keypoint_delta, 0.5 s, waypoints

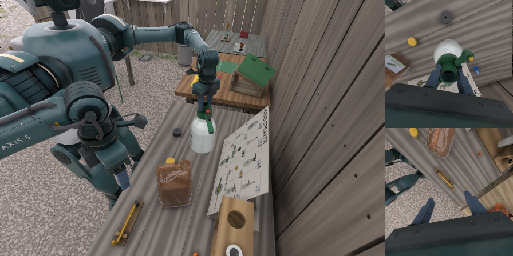R -174 407 273, 0 100 1, 71 0 -70, 73. L 69 493 678, 1 100 0, 76 -1 65, 37. Base. Camera 746, 2 68 74, 100 -3 0

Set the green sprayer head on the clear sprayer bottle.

R501500500500500499500501499 L508510498497500481496498516 B500500500
